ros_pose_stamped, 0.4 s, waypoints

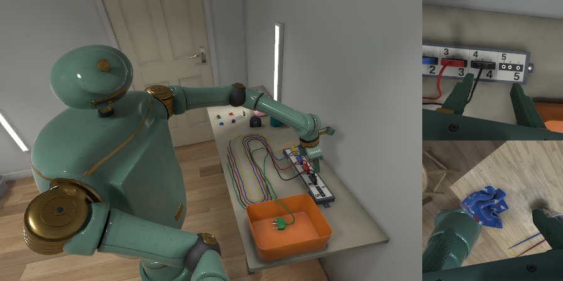R 388 -418 207, 0 0 -100, 0 -100 0, 110. L 595 343 142, 23 7 -97, 25 -97 -1, 54. Base. Camera 453 -424 839, -28 76 -59, 96 24 -14
right_pose: {position: {x: 0.3876, y: -0.4177, z: 0.2067}, orientation: {x: -1.000, y: 0.000, z: 0.000, w: 0.000}}
right_gripper: {position: 0.1100}
left_pose: {position: {x: 0.5951, y: 0.3434, z: 0.1418}, orientation: {x: -0.985, y: -0.124, z: -0.118, w: 0.021}}
left_gripper: {position: 0.0539}
base: {forward: 0.0000, left: 0.0000, turn_left: 0.000}

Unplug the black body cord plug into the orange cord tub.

right_pose: {position: {x: 0.3875, y: -0.4178, z: 0.2067}, orientation: {x: -1.000, y: 0.000, z: 0.000, w: 0.000}}
left_pose: {position: {x: 0.6020, y: 0.3671, z: 0.0732}, orientation: {x: -0.973, y: -0.188, z: -0.127, w: 0.027}}
base: {forward: 0.0002, left: -0.0004, turn_left: 0.000}
